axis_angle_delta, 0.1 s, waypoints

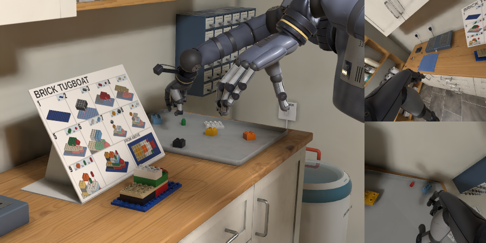R 433 -623 74, 0 1 -100, 18 -98 -1, 32, tips 16 14 109, 15 79 110, 7 43 74, -10 40 66, -21 39 60. L 460 282 329, 0 0 -100, -100 0 0, 96, tips 15 12 123, 21 -106 124, 4 -106 125, -13 -107 122, -28 -104 102. Camera 800 1292 589, -20 -94 -27, -98 20 2

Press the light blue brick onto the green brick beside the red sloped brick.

right position: 0.6 -5.3 -0.2; rotation: -0.09 -0.01 -1.00 4.2; gripper: 3.1; thumb: 0.0 0.0 0.0; index: 0.0 0.0 0.0; middle: 0.0 0.0 0.0; ring: -0.1 0.0 -0.1; little: 0.0 0.0 -0.1
left position: 0.0 0.0 0.0
